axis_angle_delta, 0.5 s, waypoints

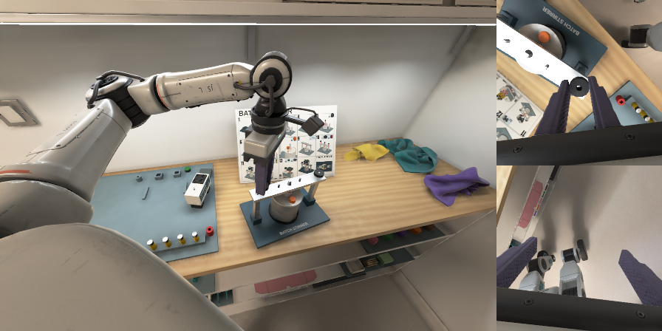R 360 -280 1129, 0 0 -100, -43 -90 0, 128. L 416 176 1043, 0 0 -100, -99 -11 0, 29. Base. Head 33 40. Camera 141 46 1363, 64 42 -64, 54 -84 0

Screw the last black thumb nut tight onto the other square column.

left position: -0.1 0.7 -0.4; rotation: -0.18 -0.30 -0.94 0.1; gripper: 0.0
base: 0.0 0.0 0.0
